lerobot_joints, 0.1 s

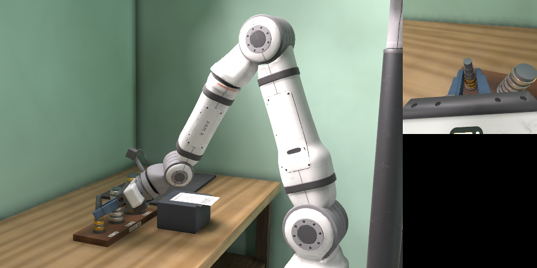R joints 7 13 138 140 34 22, 578 14 70, 82 26 -52, 30 -95 0, 23. Torso joints 359. Base. Camera -77 1003 465, 36 -92 -17, -93 -37 2
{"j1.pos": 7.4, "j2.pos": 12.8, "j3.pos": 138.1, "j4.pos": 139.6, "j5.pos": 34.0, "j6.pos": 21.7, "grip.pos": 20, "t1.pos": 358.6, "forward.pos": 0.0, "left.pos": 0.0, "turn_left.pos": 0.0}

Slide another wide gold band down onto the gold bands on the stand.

{"j1.pos": 7.4, "j2.pos": 12.8, "j3.pos": 138.1, "j4.pos": 139.7, "j5.pos": 34.0, "j6.pos": 21.7, "grip.pos": 30, "t1.pos": 358.5, "forward.pos": 0.2, "left.pos": 0.0, "turn_left.pos": 0.0}
